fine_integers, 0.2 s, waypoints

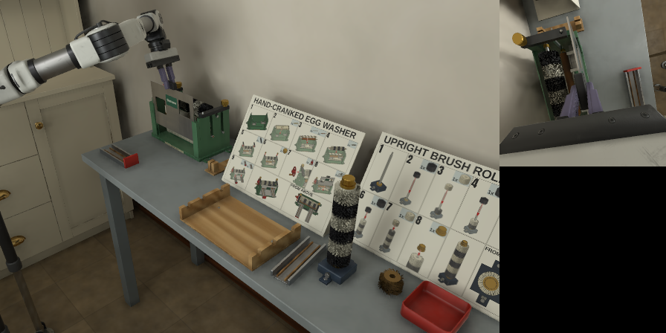R 770 222 1029, 14 -32 -94, -90 -43 1, 16. Base. Camera 572 -1267 1529, 27 83 -49, 95 -32 0
76989,22183,102913,24673,-15493,4374,1571,0,0,0

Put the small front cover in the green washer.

76966,22242,97671,24750,-15353,4271,37,7,-19,-10
